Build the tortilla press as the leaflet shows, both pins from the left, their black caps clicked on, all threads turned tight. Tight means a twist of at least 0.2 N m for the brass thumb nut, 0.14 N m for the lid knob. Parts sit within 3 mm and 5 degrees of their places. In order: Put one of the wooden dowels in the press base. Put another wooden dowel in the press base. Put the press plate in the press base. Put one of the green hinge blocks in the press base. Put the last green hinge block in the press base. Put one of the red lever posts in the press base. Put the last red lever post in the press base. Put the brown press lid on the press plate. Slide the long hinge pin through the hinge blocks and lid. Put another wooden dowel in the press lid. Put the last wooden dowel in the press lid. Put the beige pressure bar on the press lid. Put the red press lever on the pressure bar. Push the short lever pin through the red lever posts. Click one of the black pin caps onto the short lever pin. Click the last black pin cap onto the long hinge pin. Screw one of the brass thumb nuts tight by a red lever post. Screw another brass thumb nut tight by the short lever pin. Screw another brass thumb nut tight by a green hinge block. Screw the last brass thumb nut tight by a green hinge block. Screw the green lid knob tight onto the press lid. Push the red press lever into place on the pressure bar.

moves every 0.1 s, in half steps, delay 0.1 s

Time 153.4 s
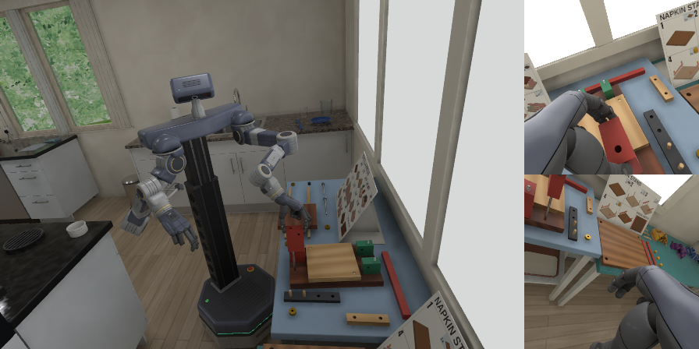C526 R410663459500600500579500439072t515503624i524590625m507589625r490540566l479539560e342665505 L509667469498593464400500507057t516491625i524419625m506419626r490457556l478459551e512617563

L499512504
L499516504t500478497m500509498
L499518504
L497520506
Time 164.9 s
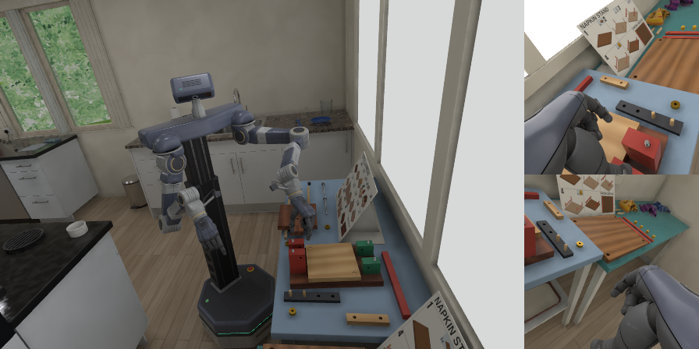C526 R436684475527596503537493407043t515507625i516586626m506543574r490540566l479539560e364688534 L514678477477594475431503573042t515492625i515413626m506457574r490460566l478461560e527621585

hold
hold
hold
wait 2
L499500501500502500500
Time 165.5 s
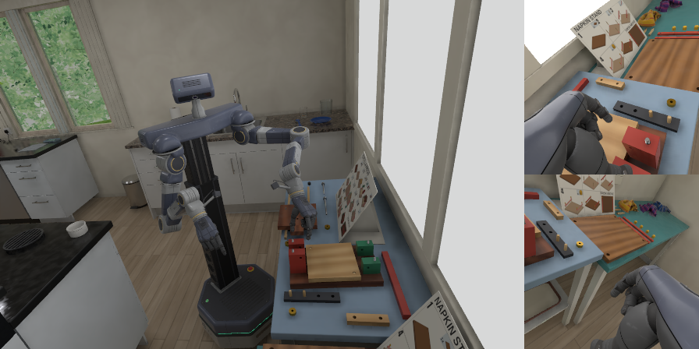C526 R436684475527596503537493407043t515507625i516586626m506543574r490540566l479539560e364688533 L514678477476594476434503575043t515493625i515413626m506457574r490460566l478461560e528621586

hold
L499500501
hold
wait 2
B497505500
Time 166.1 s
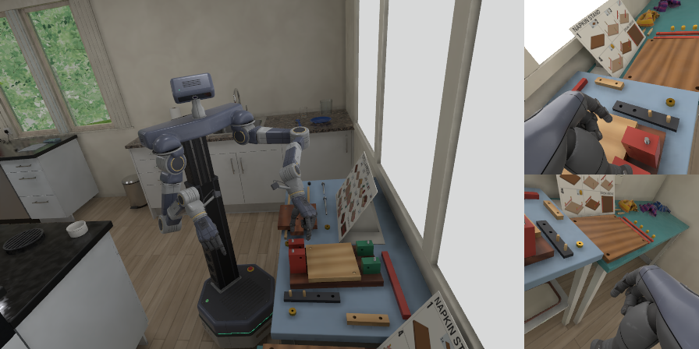C526 R436684475527596503537493407043t515507625i516586626m506543574r490540566l479539560e364688533 L514678477476594476435503576043t515493625i515413626m506457574r490460566l478461560e528621586

B492515500
B486526501
B481535501
B476543501
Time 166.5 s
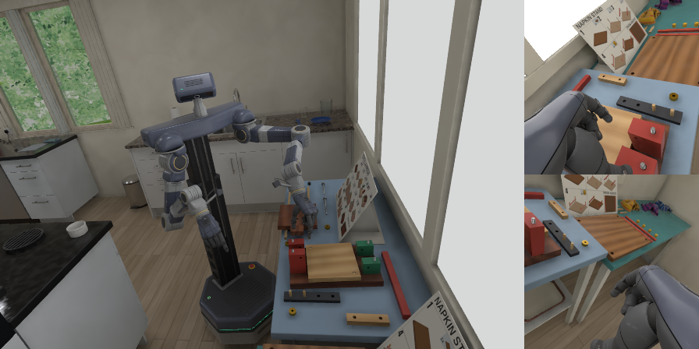C526 R438685483527596504537493407043t515507625i516586626m506543574r490540566l479539560e366688540 L516678484476594476435502576043t515493625i515413626m506457574r490460566l478461560e530621593

B473549501
B470553501
B469556501
B469557501
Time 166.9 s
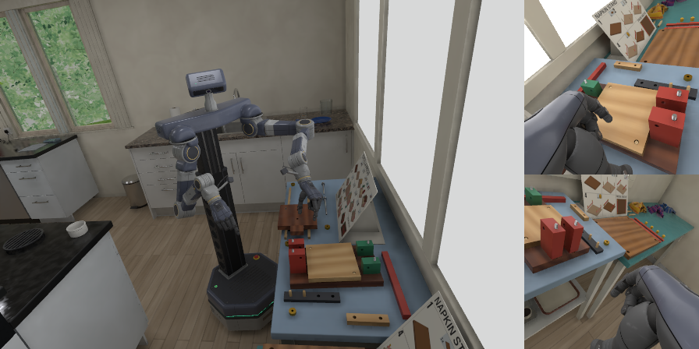C526 R448684511527596503537493407043t515507625i516586626m506543574r490540566l479539560e376688569 L526678513476594476435503576043t515493625i515413626m506457574r490460566l478461560e540621622

B469555501
B471552501
R497500500 B474547501
B478540501
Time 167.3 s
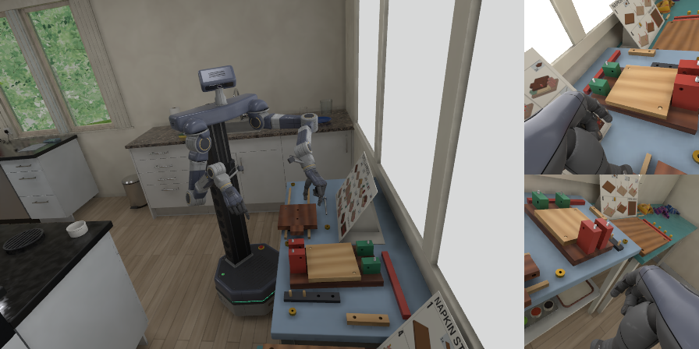C526 R456684534526596503537493408043t515507625i516586626m506543574r490540566l479539560e383688588 L534678536476594475434503575043t515493625i515413626m506457574r490460566l478461560e546621642

B483531501
B488521500
B494511500
hold
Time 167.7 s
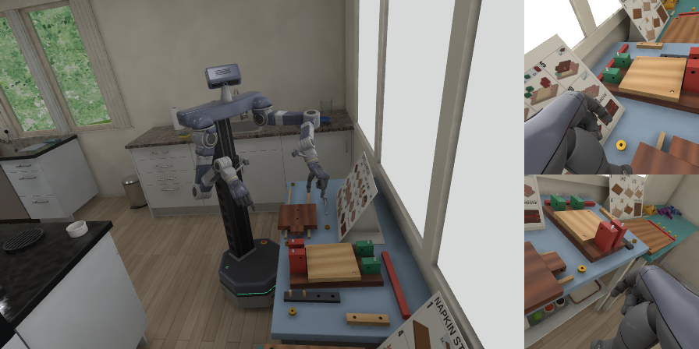C526 R461684547526596503537492408043t515507625i516586626m506543574r490540566l479539560e388688603 L539678550476594475434503575043t515493625i515413626m506457574r490460566l478461560e551621658

hold
hold
hold
hold
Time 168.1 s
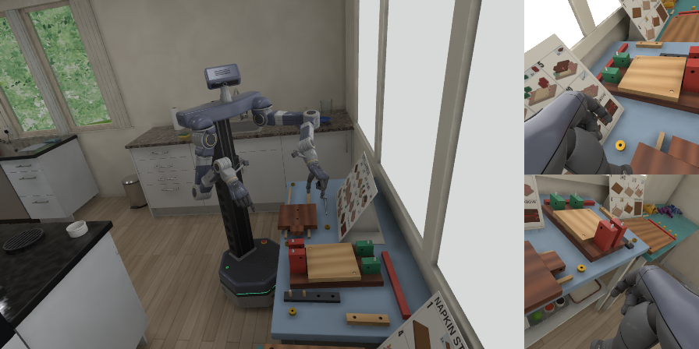C526 R460685546527596503537493408043t515507625i516586626m506543574r490540566l479539560e388688604 L538678549476594476434502575043t515493625i515413626m506457574r490460566l478461560e552621658

hold
hold
hold
hold
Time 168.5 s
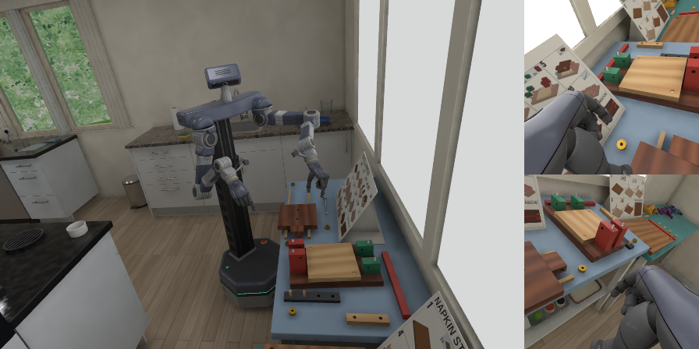C526 R460684547527596503538493408043t515507625i516586626m506543574r490540566l479539560e389688604 L539678549476594476434503575043t515493625i515413626m506457574r490460566l478461560e552621659

hold
R512510514501510496500 L503512508500512500500
R528520526503518491500 L507524513500526500500
R536522529504520490500e541512561 L510526512500528500500
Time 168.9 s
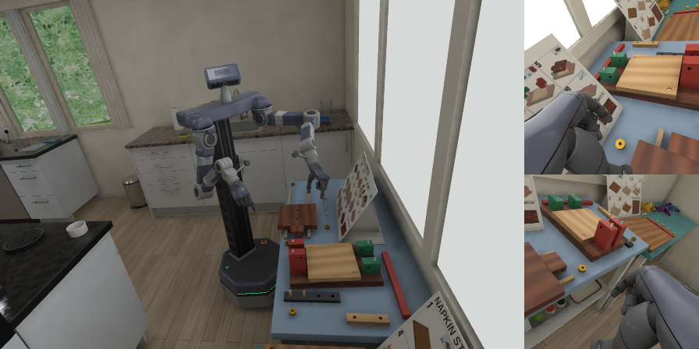C526 R463687549530595503531493405043t515507625i516586626m506543574r490540566l479539560e394690612 L539681550474594478442502581043t515493625i515413626m506457574r490460566l478461560e552623661

R536520526504520490500e503502523 L509524511500526500500
R533522526504522490500e473496491 L504522510500524500500
R536528532505526489500e465492473 L504526510501528501500
R543532539505528486500e478494471 L506532511503534500500
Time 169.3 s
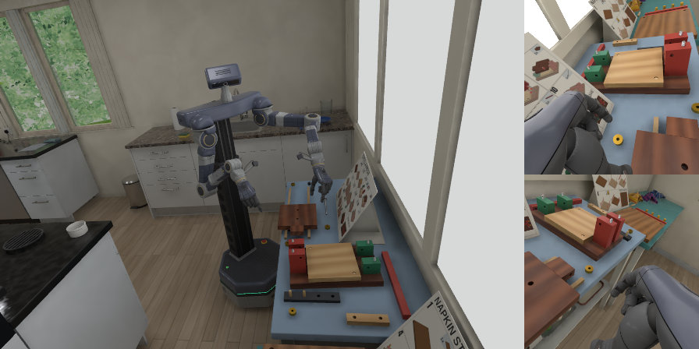C526 R471691554536593500516494402043t515507625i516586626m506543574r490540566l479539560e393690614 L541685552470594483456502590043t515493625i515413626m506457574r490460566l478461560e552627662

R548534540507530484500e500498480 L510534512501536499500
R550532540507530484500e521504501 L510534515500536500500
R548534537505528486500 L510534515500536500500
R540536533505526489500 L507536513500536500500
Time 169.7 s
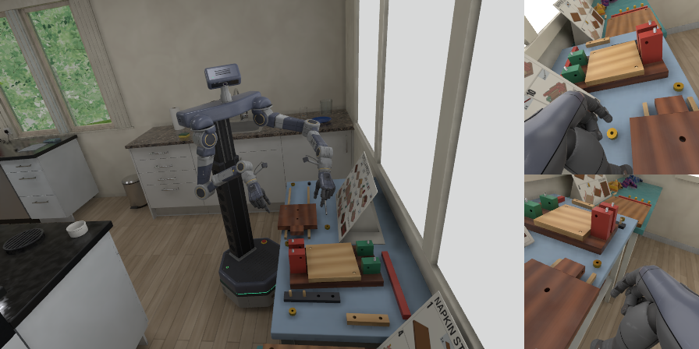C526 R482698561546589495494498400043t515507625i516586626m506543574r490540566l479539560e391690610 L543693555466594493481500598043t515493625i515413626m506457574r490460566l478461560e550636662

R522536521504516493500 L506538511501536499500
R506534508501506496500 L505538513501532499500
R497522500 L502538507499520499500
L499536504499508499500
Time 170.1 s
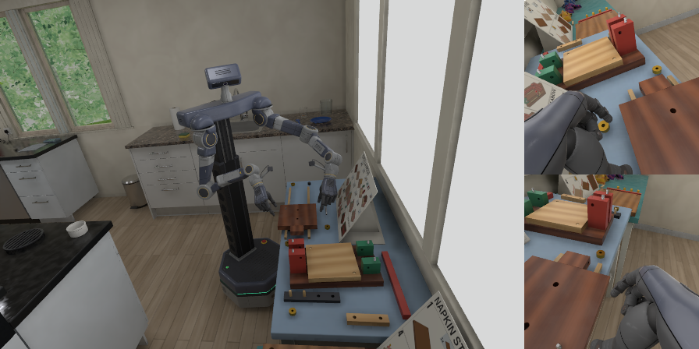C526 R487706565549587492484500401043t515507625i516586626m506543574r490540566l479539560e394690610 L545702558465594502505500600043t515493625i515413626m506457574r490460566l478461560e546642657

L499522504
hold
L499498501500500500500
hold
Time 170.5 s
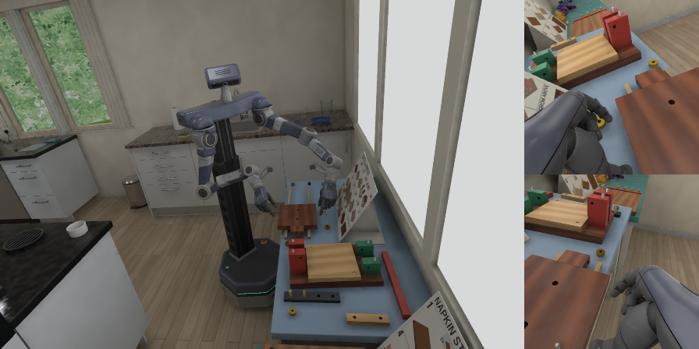C526 R487706565549587492484500401043t515507625i516586626m506543574r490540566l479539560e393690609 L545706558466594502507500600043t515493625i515413626m506457574r490460566l478461560e544645656

hold
L499498501
hold
L500498503
L500496503
hold
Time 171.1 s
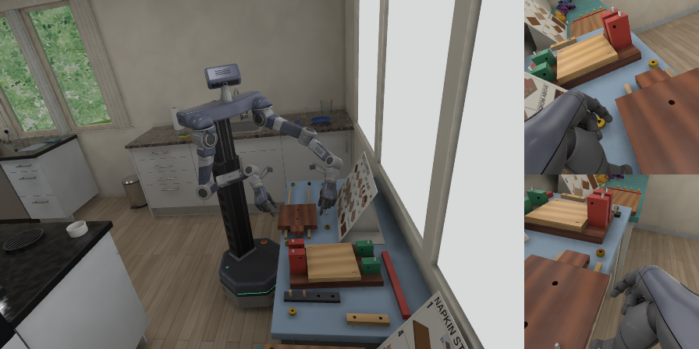C526 R487706565549587492484500401043t515507625i516586626m506543574r490540566l479539560e393690609 L545706558466594502507500600043t515493625i515413626m506457574r490460566l478461560e544645655

R499500501
hold
hold
R500508500 L497508500
R501516501 L494520500501502499500
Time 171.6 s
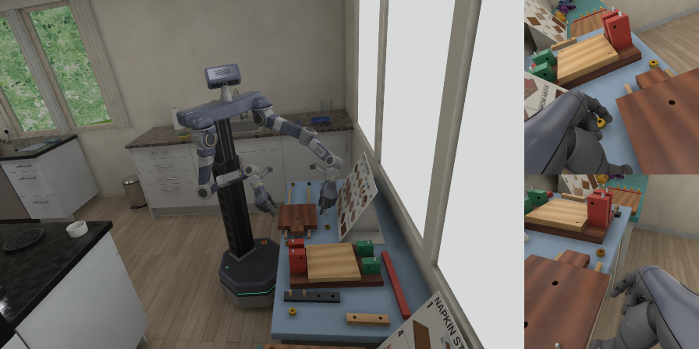C526 R487706565549587492484500401043t515507625i516586626m506543574r490540566l479539560e393690609 L545706558466594502507500600043t515493625i515413626m506457574r490460566l478461560e544645656

R501526501 L493530502
R503532500 L493532502e490508490
R504530501 L492530503e491508492
R504524501 L492524503
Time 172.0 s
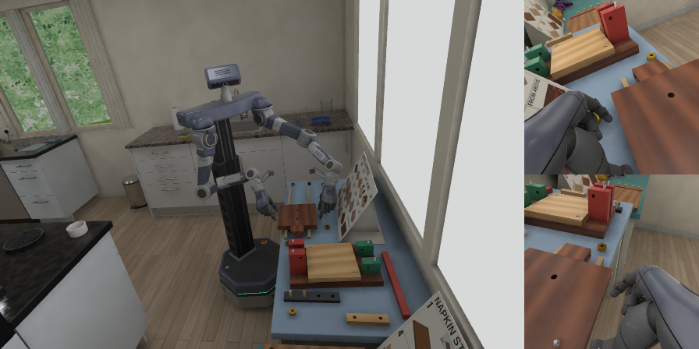C526 R488712564549587492484500401043t515507625i516586626m506543574r490540566l479539560e392690608 L544712558466594503508499600043t515493625i515413626m506457574r490460566l478461560e542647654

R507514501 L492514503
R508506500 L489504503
R510502501 L487500505
R511500500 L485498505
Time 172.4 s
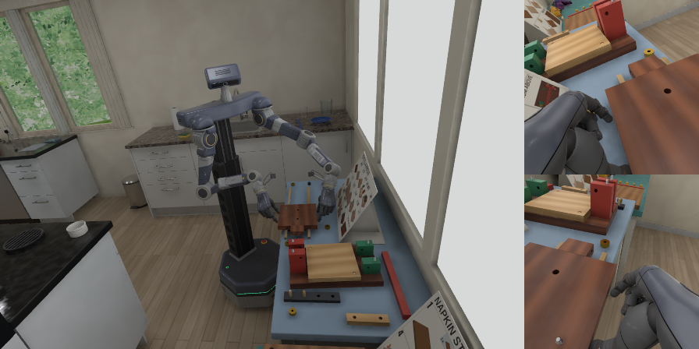C526 R490715564549587492484500401043t513507625i516586626m506543574r490540566l479539560e393690610 L542715558466594503508500600043t513493624i515413626m506457574r490460566l478461560e541649654

R518498501 L477500503
R523498499 L469500504t504501500
R527500501i501500500r500500499 L466502504t507501500
R526502502i503499500m500500499l500500499 L465502502t510502501
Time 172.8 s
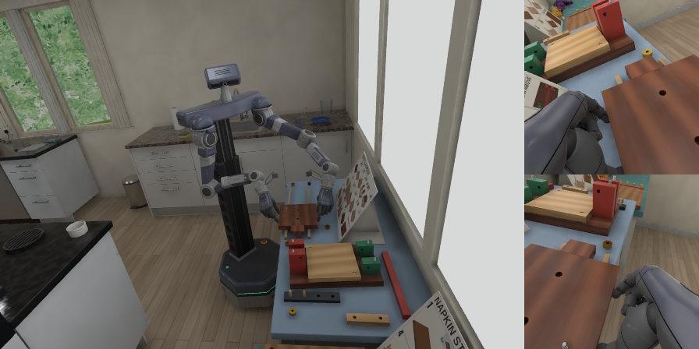C526 R492715563548587492483500401044t506506624i512586625m506543574r490540566l479539560e399691616 L541715559468595502506500600042t507491624i512412625m506457574r490460566l478461560e542649656

R524500504r500500498
R520498505 L462500500t511503501i504502500
R519492507 L462494500t513503500i505502500
R519484507 L462486500t510501501i504502501m500500499
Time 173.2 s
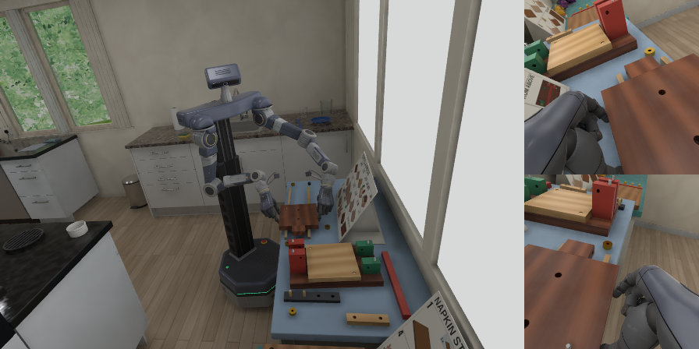C526 R493715563547588491482500402044t503507623i512587625m506543573r490540565l478539559e401691619 L541715559469595502505499600042t507491624i512412625m506457574r490460566l478461560e543649657

R517472508 L462474500t508501501i503503501r500499499l501499499
R517462511 L462466502
R517456511 L462460502m500500499e507484498
R517454511 L463458504r500500499l500500499e508482500
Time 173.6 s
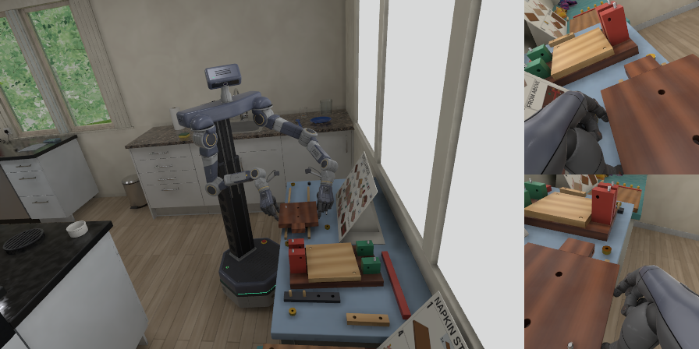C526 R493710562547588491482500402043t503508623i512588625m506543573r490540565l478539559e403691621 L541709559469595502504500600041t507490624i512410625m506457573r490459565l479460559e544647658

R519456509 L465462502e506486497
R517464508 L463470501e501490496
R517476508 L463482501
R517488508
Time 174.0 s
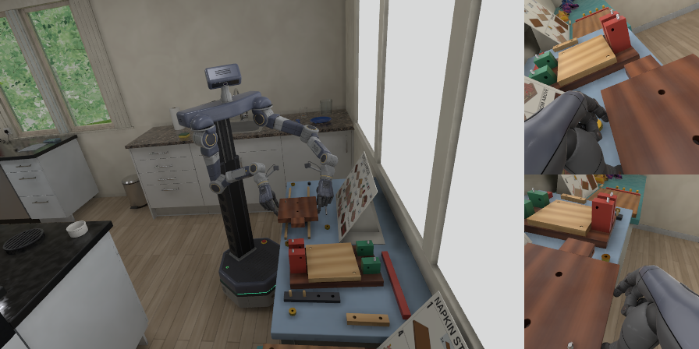C526 R493703563547588491482500402043t503508623i512588625m506543573r490540565l478539559e409691627 L541703559469595502504500600041t507490624i512410625m506457573r490460564l479460558e547643660

hold
hold
R511478497500488494500 L456482500500500506500
R504460484500480494500e526496519 L449464498500492506500
R495444473501472493500e547492531 L443446499500486506500
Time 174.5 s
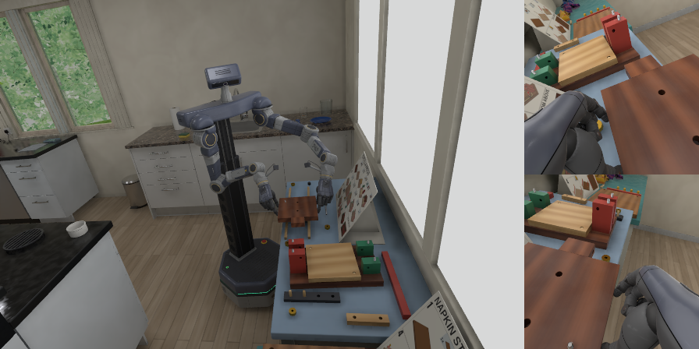C526 R492702562546588492483500401043t503508623i512588625m506543573r490540565l478539559e410691627 L540701559468595501502500600041t506490624i512410625m506457573r490460564l479460558e547642660

R492438468501466493500e576484539 L438440499500482506500
R496444472498470493500e583480532 L441448499499484504500
R504454482498476493500e578476522 L448460497497490506500
R510460487498480493500e590466525 L452466498499492507500
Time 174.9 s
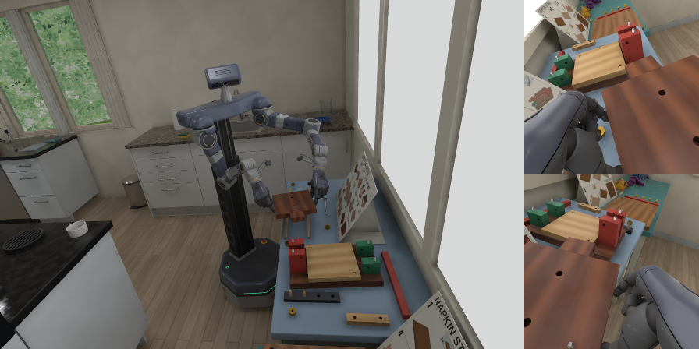C526 R487691554547588501501500400043t503509623i512589624m506543573r490540565l478539559e422688633 L535691558469595496485500599042t506490624i512411625m506457573r490460564l479460558e552634665

R512464490498482493500e621434549 L452466498499492504500
R514478500501486493500e609430548 L455474498499496504500
Re554460527
R520494514500492494500 L465492497
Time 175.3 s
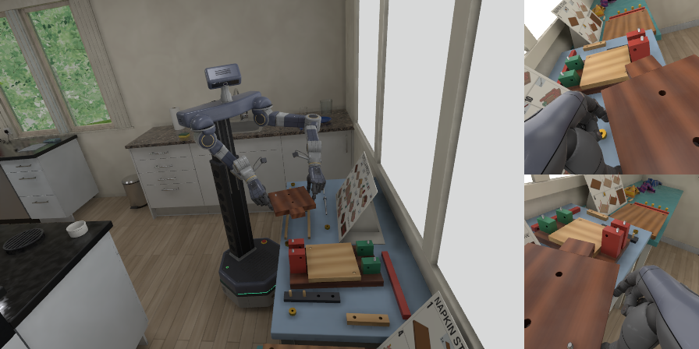C526 R485686549548588505509500400043t503508623i512589625m506543573r490540565l478539559e443677641 L533685558469595492475500597042t505490624i512411625m506457573r490460564l479460558e553629665

hold
hold
R513492521 L456496508
R499488535500490494500 L444496527499504504500
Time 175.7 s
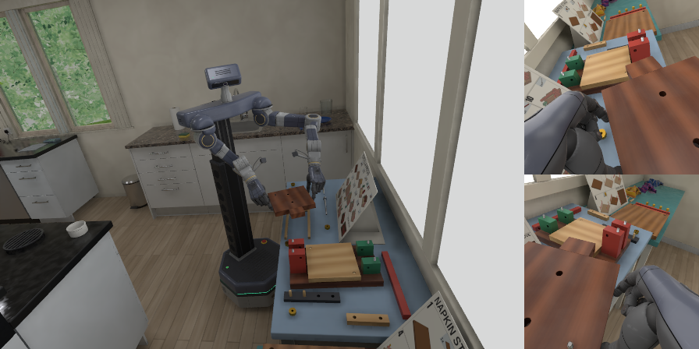C526 R485686549547588505510500400043t503508623i512589625m506543573r490540565l478539559e444676642 L532685558469595493475500597042t505490624i512411625m506457573r490460564l479460558e553628665

R486488550500488494500 L433496541e508490521
R480492558501488493500 L426496551499502504500e509486528
R477496559501488493500 L422496553497502506500e508490530
R473496552501486496500 L419496547497500506500e503500520
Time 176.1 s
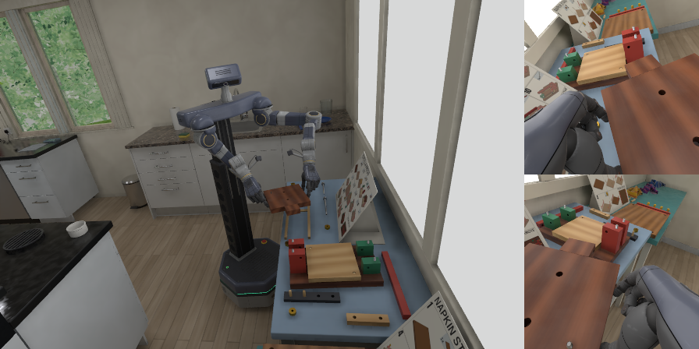C526 R479685557547588506512500401043t504508623i512589625m506543573r490540565l478539559e437678646 L526685567470595492473500596042t506490624i512411625m506457573r490460564l479460558e555626672

R471496528501482496500 L414496526499496504500e498504496
R467496494503480494500e476532450 L409494499499492504500e492510468
R470494471503478494500e455550411 L412492480497492506500e489512451
R478494465501478493500e427554394 L417492471497494506500
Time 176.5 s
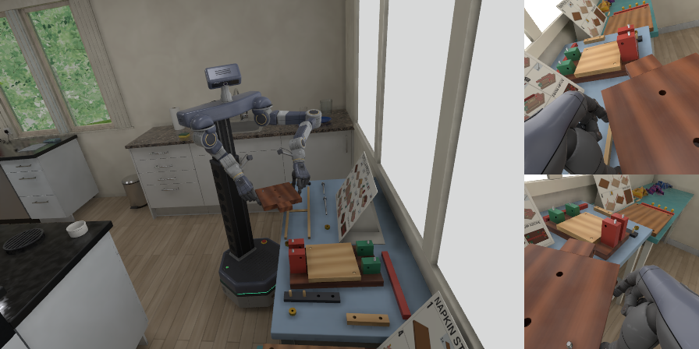C526 R469685560547588509520500402043t504508623i512589625m506543573r490540565l478539559e429682646 L515685574471595489466500594042t505491624i512411625m506457573r490460564l479460558e556626674

R484494468501480493500e390546389 L426490471497494506500
R492496482501484496500e350528393 L436488478497498506500
R501496496501486496500e328502397 L447488486497500506500
R510492504503486494500e349480406 L456490491
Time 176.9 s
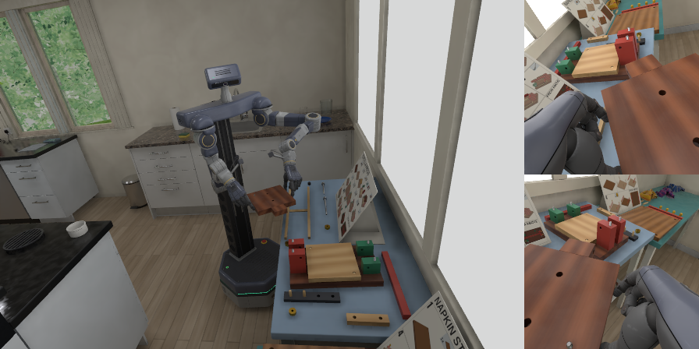C526 R461684551546588514528500404043t504508624i512589625m506543573r490540565l478539559e406691623 L506685568471595487458499591042t505490624i512411625m506457573r490460564l479460558e553627665

R509492505503488494500e412478436 L457490490496502504500
R513492504503488494500e465488464 L460490487496502504500
R513494504503488494500 L460490487497502506500
R513492504501488496500 L460488487496502504500
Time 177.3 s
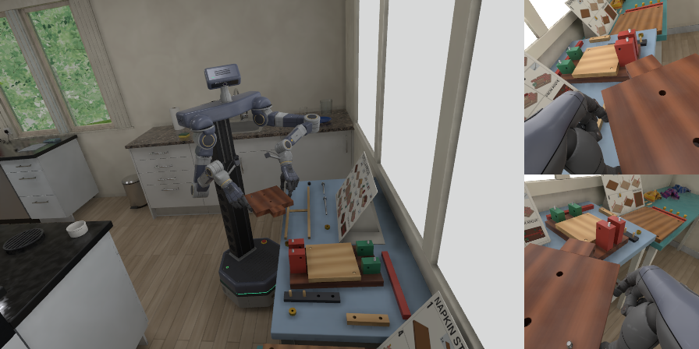C526 R458684547545588516533501406043t504509624i512589624m506543573r490540565l478539559e383687608 L503684566472595486454499589042t505491624i512411625m506457573r490460564l479460558e551628660

R511490500501486496500 L457486487496500504500
R517476485503480494500 L460472478496496504500
R526462470503476494500 L464458471496490504500
R533456468501474493500 L470454468496488504500
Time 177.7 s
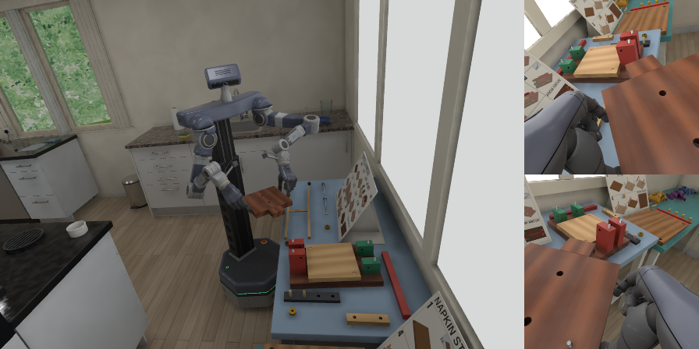C526 R457681541543588519539501408043t504509624i512590624m506543573r490540565l478539559e377682594 L500681563473595484448499585042t505491624i512411625m506457573r490460564l479460558e549627655

R535460478501478493500 L474458472496492504500e485482466
R530474498501484496500 L474470484496498504500e490486476
R524486518 Le494498489
hold
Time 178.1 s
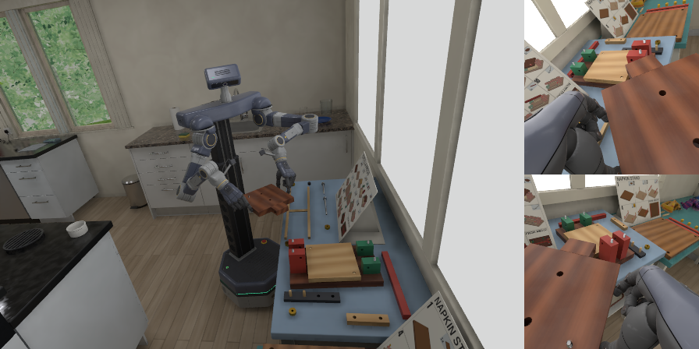C526 R459675533542588523548501412043t504509624i512589624m506543573r490540565l478539559e374676583 L500676559475595482440499580042t505490624i512411625m506457573r490460564l479460558e548624651

hold
R519498524503492494500
L473492494 B501496503
B504490508
